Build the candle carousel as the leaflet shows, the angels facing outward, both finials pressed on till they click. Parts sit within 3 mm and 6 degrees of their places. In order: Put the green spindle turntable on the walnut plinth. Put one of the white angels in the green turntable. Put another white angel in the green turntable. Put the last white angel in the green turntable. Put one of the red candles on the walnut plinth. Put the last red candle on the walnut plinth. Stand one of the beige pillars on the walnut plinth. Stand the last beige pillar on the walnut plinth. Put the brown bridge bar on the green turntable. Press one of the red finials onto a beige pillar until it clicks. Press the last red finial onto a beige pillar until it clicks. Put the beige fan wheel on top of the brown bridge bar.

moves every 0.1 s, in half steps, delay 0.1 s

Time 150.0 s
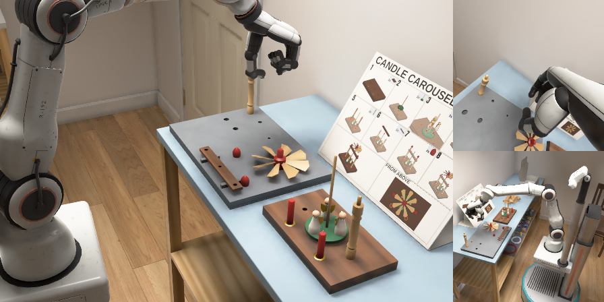C531 R524642586501600499588500547018t524539654i524594657m509562605r486557594l470555585e422573496

R472506593504488502500
R473504584504488502500
R475504576503490499500
R481506562503492499500
R486508540504494502500
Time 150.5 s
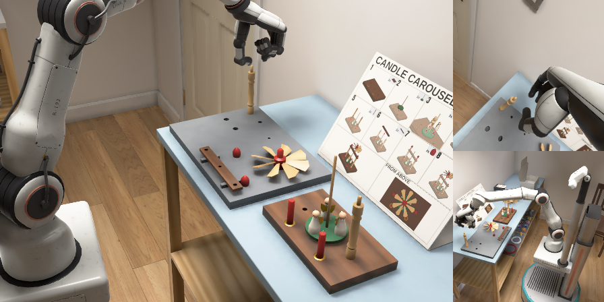C531 R516644610500600499582501557018t524539654i524594657m509562605r486557594l470555585e427579508

R494514519
R498514504503498499500
hold
R499498497
hold
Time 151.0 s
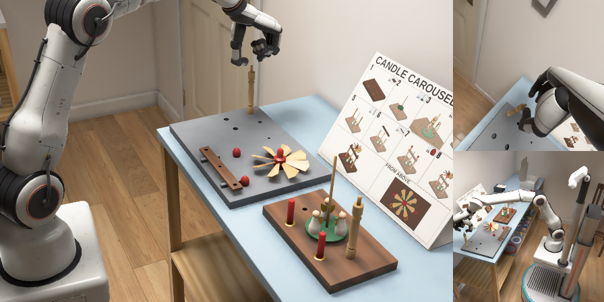C531 R515647615500600500581500559018t524539654i524594657m509562605r486557594l470555585e427580510

hold
hold
hold
R501496494
hold
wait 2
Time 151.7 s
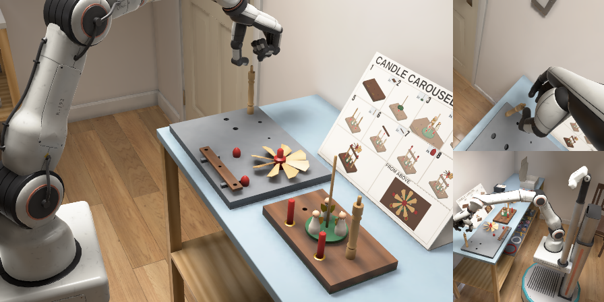C531 R515647615500600500581500559018t524539654i524594657m509562605r486557594l470555585e427579509

R499514497
R498528495
R498536495500502500500
R500534496
R499532497
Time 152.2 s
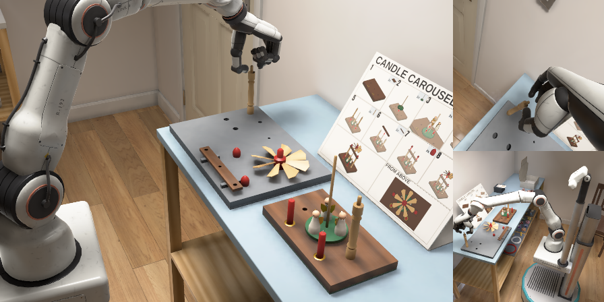C531 R515654614500600500581500558018t524539654i524594657m509562605r486557594l470555585e428580510

R499526497
R497518497
R497510497
R499504497
hold
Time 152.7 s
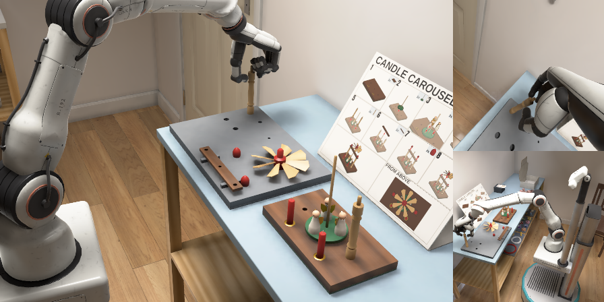C531 R515660614500600500581500558018t524539654i524594657m509562605r486557594l470555585e428580510

hold
R499496497
Rt501503500i500497500
Rt500505500i500495500
Rt500505500i500495500
Rt500503500i501494500
Ri501494499
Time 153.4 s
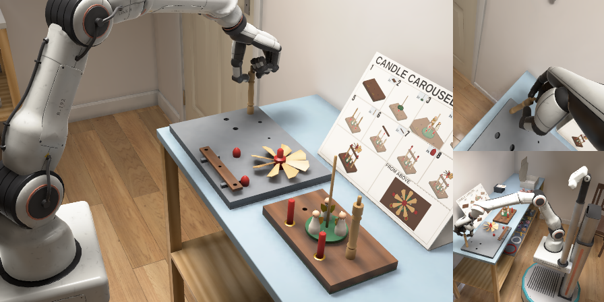C531 R515660614500600500581500558010t524544654i525590657m509561605r486557594l470555585e428580510

Rt500501500i500494499
Rt500502500i500495500
Rt500503500i500495500
Rt500499500i500499500
Rt501503498i501497497m500500499r500500498l500500498
